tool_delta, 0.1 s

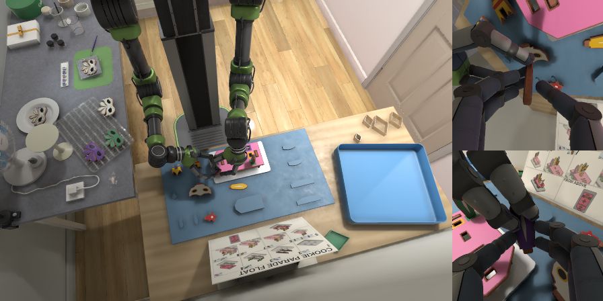R -68 1035 343, 81 39 -44, -47 -4 -88, 22, tips 0 -23 146, 12 17 147, -12 16 147. L -42 1007 338, -55 79 -26, 80 42 -42, 20, tips 0 19 146, 12 -18 147, -12 -18 147. Base. Camera 1172, -1 92 39, 100 1 0

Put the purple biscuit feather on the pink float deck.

R500500500500500500485t500504499i500496499m500497499 L500500500500500500494t500495500i500505500m500505500 B500500500
